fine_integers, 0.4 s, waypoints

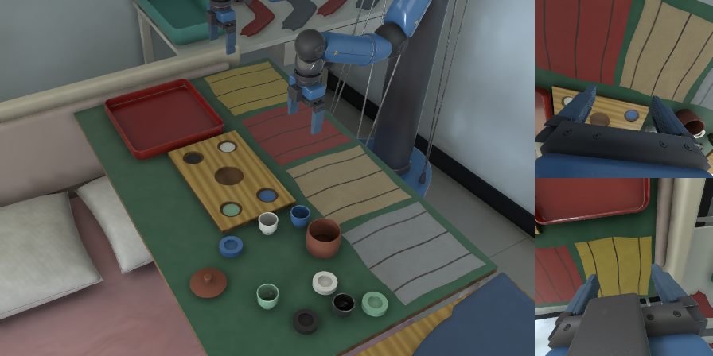R 550 -204 175, 0 0 -100, 0 -100 0, 94. L 565 257 170, 0 0 -100, 0 100 0, 94. Base. Camera 1359 1239 1097, -42 -61 -67, -83 55 2
54991,-20417,17506,31413,0,21,9400,56498,25732,16960,-1,-31413,4,9400,0,0,0

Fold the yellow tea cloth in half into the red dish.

55018,-20450,17500,31416,0,21,9400,56508,25701,16932,-1,-31413,1,9400,1857,51,-289
